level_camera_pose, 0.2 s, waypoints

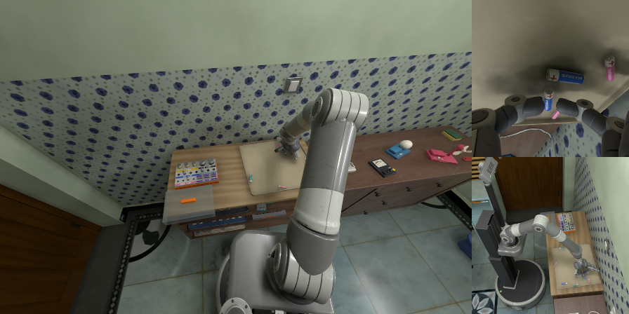R 361 776 671, 33 89 30, -37 -17 91, 15, tips 0 -20 158, 30 122 159, 0 18 161, -30 125 157. Base. Camera 1652, 0 78 62, 100 0 0
R590694418533589530463483591015t500500500i500500500m500500500r500500500 B500500500

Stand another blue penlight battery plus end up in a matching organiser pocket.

R590696418533589531463482591015i500503497
